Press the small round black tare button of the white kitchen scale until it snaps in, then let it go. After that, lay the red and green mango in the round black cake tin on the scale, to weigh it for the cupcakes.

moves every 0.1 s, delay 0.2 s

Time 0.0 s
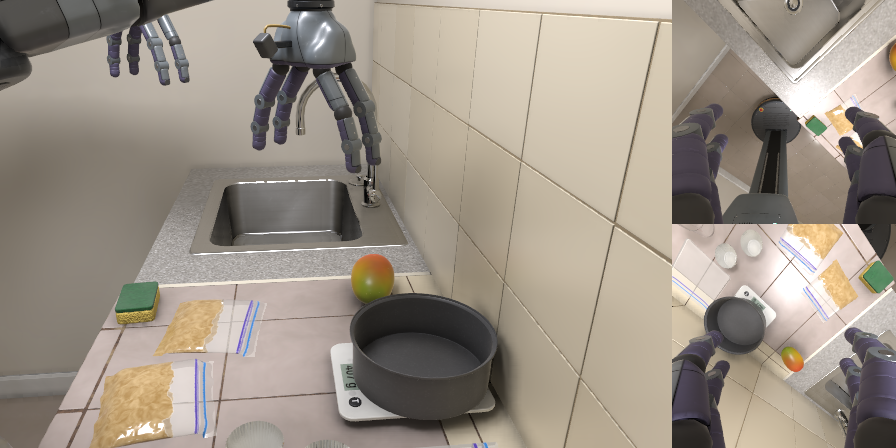C524 R494554435500600500423500564151t522413676i522587676m478587676r478413676e427512356 L409540527500600500577500436151t522588676i522412676m478412676r478588676e308493558

hold
Rt500509504i500496502m500496502r500504502
Rt500544512i500478508m500478508r500522508
Rt500581508i500451512m500451512r500549512
Rt500605487i500441509m500441509r500559509
Rt500589471i500446503m500446503r500554503
Rt500551476i500467499m500467499r500533499
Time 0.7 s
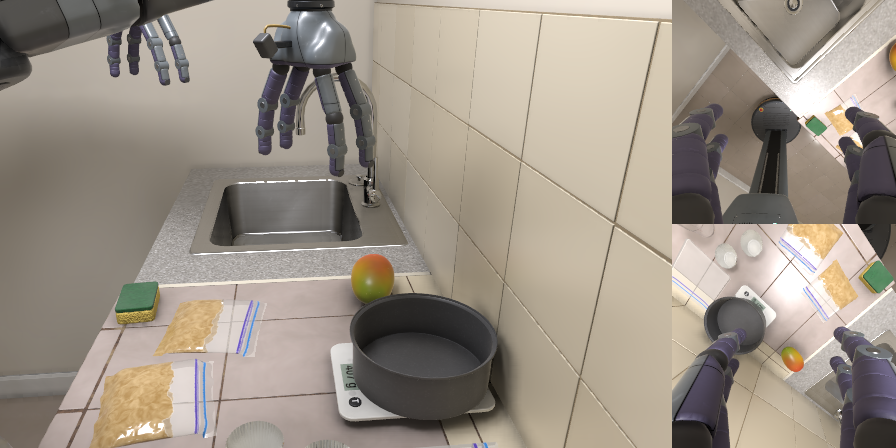C524 R494554435500600500423500564063t522475688i522556686m478556686r478444686e427512356 L409540527500600500577500436151t522588676i522412676m478412676r478588676e308493558

Rt500523485i500490500m500491500r500509500
Rt498519485i500480497m500498499r500502499
Rt493506494i500466486m500494490r500506490
Rt485489500i500468468m500490469r500510469
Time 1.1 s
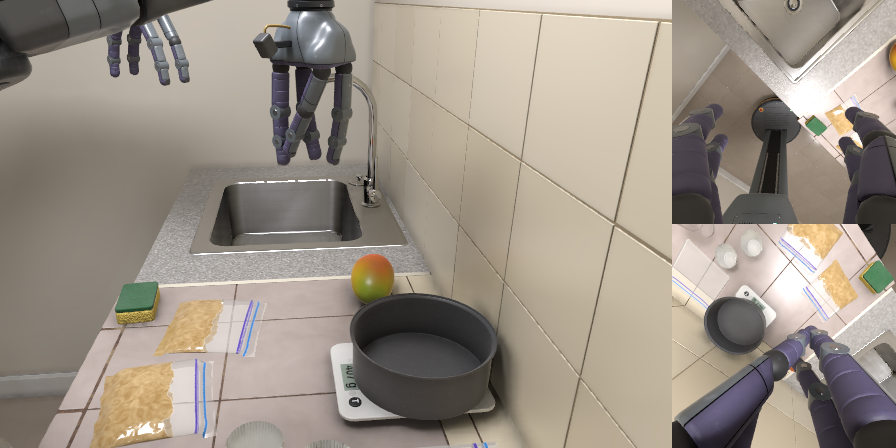C524 R494554435500600500423500564000t522527673i522539689m478518688r478482688e427512356 L409540527500600500577500436151t522588676i522412676m478412676r478588676e308493558

Rt481474503i500478449m500498450r500502450
Rt485475502i500485450m500505455r500495455
Rt494485501
Rt497494499
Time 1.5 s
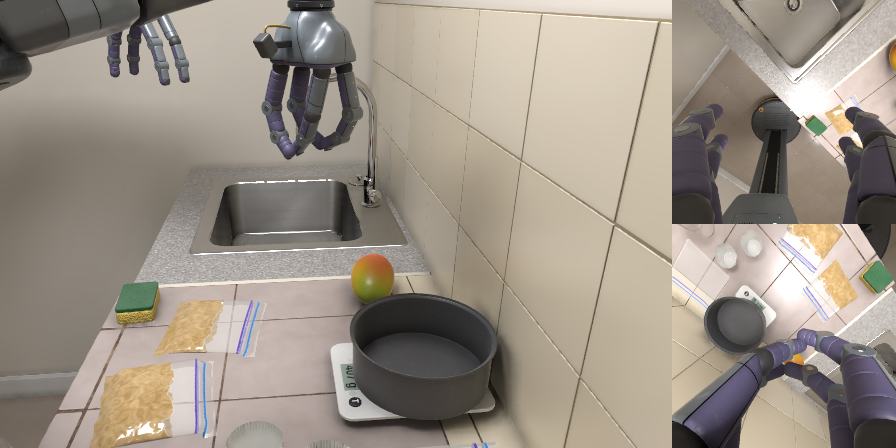C524 R494554435500600500423500564000t503504676i522511643m478509641r478491641e427512356 L409540527500600500577500436151t522588676i522412676m478412676r478588676e308493558

Rt499499500i500501496m500502497r500498497
Rt500501499
R500504496501501499500t500501500i500499498
R501512491502501498500t500501500
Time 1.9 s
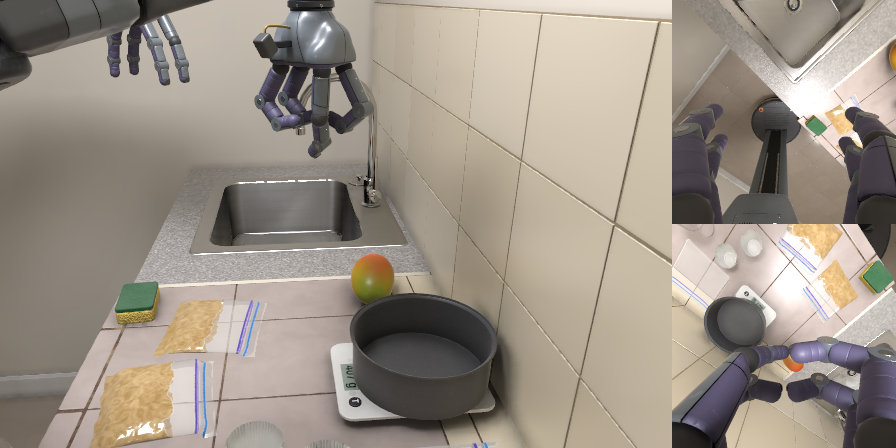C524 R494554435500600500423500564000t500498675i522515632m478513631r478487631e427512356 L409540527500600500577500436151t522588676i522412676m478412676r478588676e308493558

R501521484503502496500t500501500e477486484
R502529476504504495500t500501500e467479480
R502535471506505494500t500500501i500499499e464483479
R502538469507505494500
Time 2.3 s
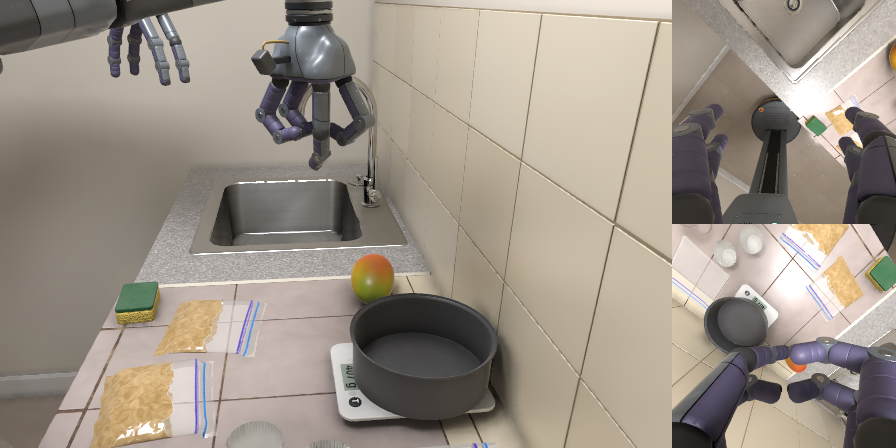C524 R496563428505600504425501567000t500500675i522515631m478513630r478487630e418506350 L409540527500600500577500436151t522588676i522412676m478412676r478588676e309493557

R503540468507505493500
R503541469506505493500
R503541469506505493500
R502541469506505493500
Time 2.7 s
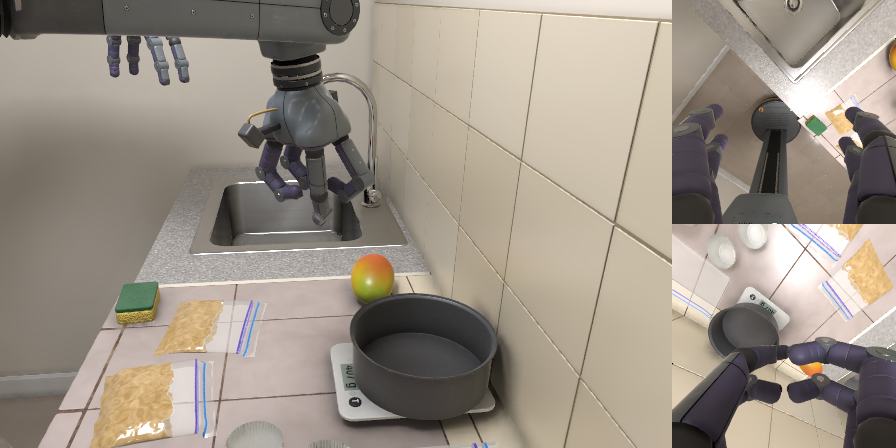C524 R497580415516598513431502572000t500500676i522514630m478513630r478487630e403504341 L409540527500600500577500436151t522588676i522412676m478412676r478588676e309493557

R502541469506505493500
R503541469506506493500e480510488
R504542471506506493500e483514488
R505544474507505492500
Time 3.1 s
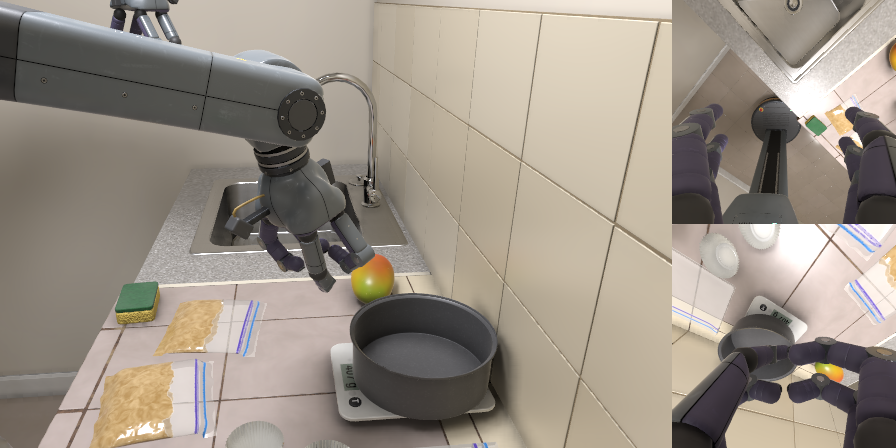C524 R499596403526595520436502577000t500500676i522514630m478513630r478487630e393506336 L409540527500600500577500436151t522588676i522412676m478412676r478588676e309493557

R507545483506505492500
R510543494505505493500
R510535503504504495500
R508526506
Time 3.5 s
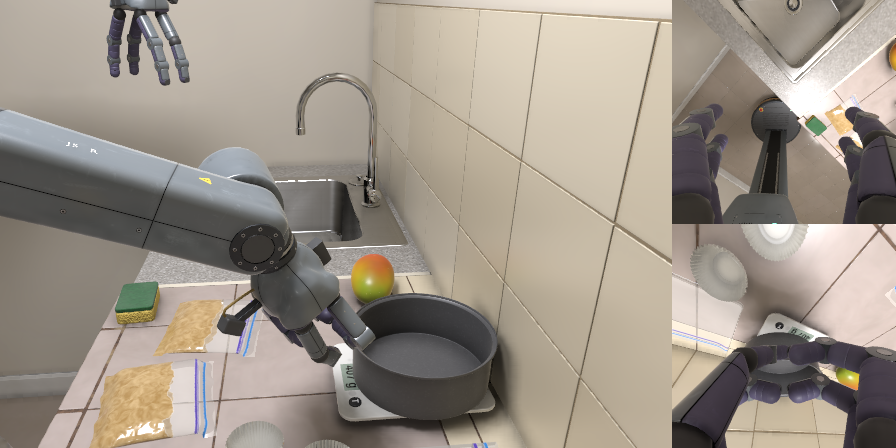C524 R502616394538589526443500582000t500500676i522514630m478513630r478487630e392513333 L409540527500600500577500436151t522588676i522412676m478412676r478588676e308493558

R506515504
hold
R499500500
hold
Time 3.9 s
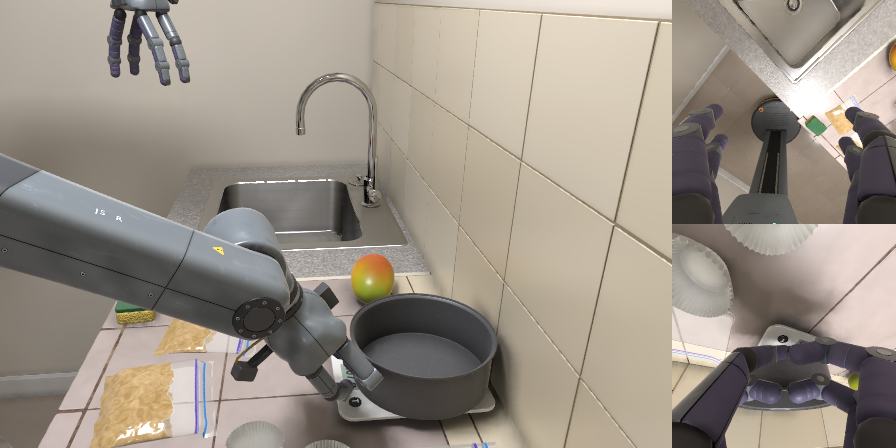C524 R505626396541587527445500583000t500500676i522514630m478513630r478487630e397515334 L409540527500600500577500436151t522588676i522412676m478412676r478588676e309493558

hold
hold
R505507503e505508500
R509512505501500500500e511511502
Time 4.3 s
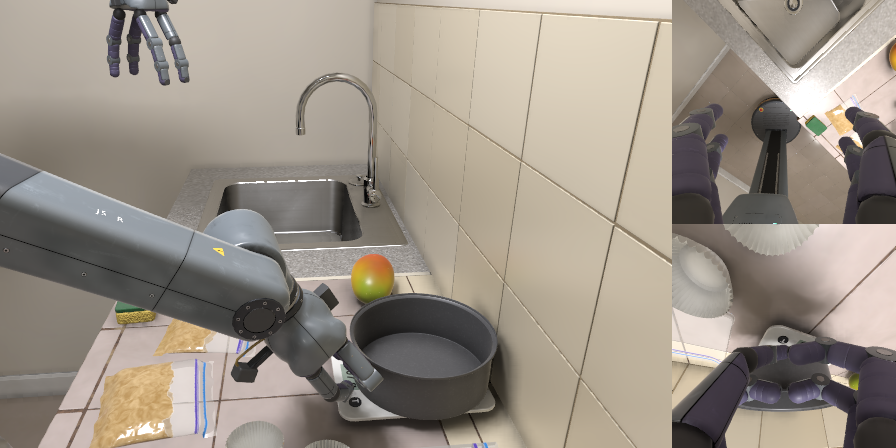C524 R505626396542587527445500583000t500500676i522514630m478513630r478487630e397515334 L409540527500600500577500436151t522588676i522412676m478412676r478588676e309493557

R507512504e511508503
R503510501
R500508500
R499508501
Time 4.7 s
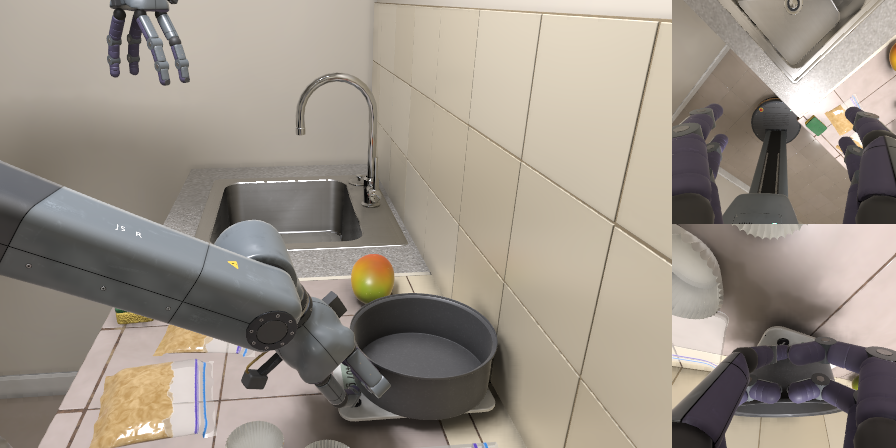C524 R508631397541587528445499583000t500500676i522514630m478513630r478487630e400519335 L409540527500600500577500436151t522588676i522412676m478412676r478588676e309493557

Rt500499501
R499506501
R498499500
R496489499t501498502
